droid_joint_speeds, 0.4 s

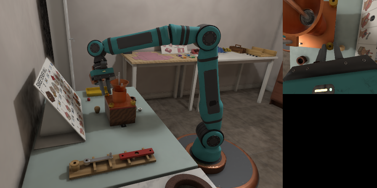R joints 28 8 96 21 91 54, 641 -225 116, -3 42 -91, 100 9 1, 23. Base. Camera 957 651 506, -47 -79 -39, -87 50 4

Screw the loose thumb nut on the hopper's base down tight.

[0.04, -0.11, 0.13, 0.12, -0.29, 0.62, 0.88, 0.000, 0.000, 0.000]
